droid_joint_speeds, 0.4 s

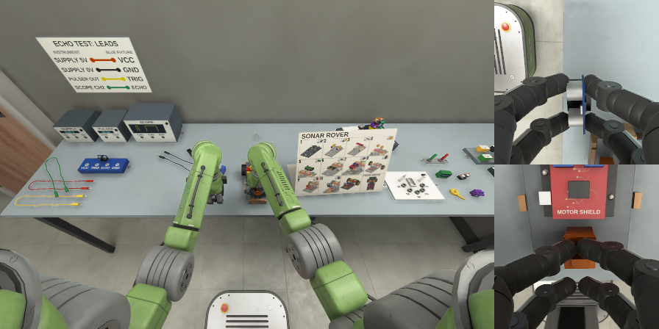R joints -19 -5 69 32 38 -114 146, 521 -45 885, 4 1 -100, 0 -100 -1, 0, tips 18 -8 146, 18 8 146, -18 9 147, -18 -8 147. L joints -11 -18 71 54 52 -137 -116, 477 120 925, 0 0 -100, 100 2 0, 8, tips 18 11 147, 18 -13 147, -18 -11 147, -18 13 146. Torso joints 764. Base. Head 0 52. Camera 101 1 1605, 62 0 -78, 0 -100 0

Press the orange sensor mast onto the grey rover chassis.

[0.00, -0.01, 0.19, -0.04, 0.10, -0.20, 0.11, 1.00, 0.000, 0.000, 0.000, 0.000, 0.000, 0.000, 0.000, 0.000, 0.000, 0.000, 0.000, 0.000, -0.09, 0.01, 0.04, -0.04, 0.01, -0.02, 0.10, 1.00, 0.000, 0.000, 0.000, 0.000, 0.000, 0.000, 0.000, 0.000, 0.000, 0.000, 0.000, 0.000, 0.001, 0.000, 0.000, 0.000, 0.00, 0.00]
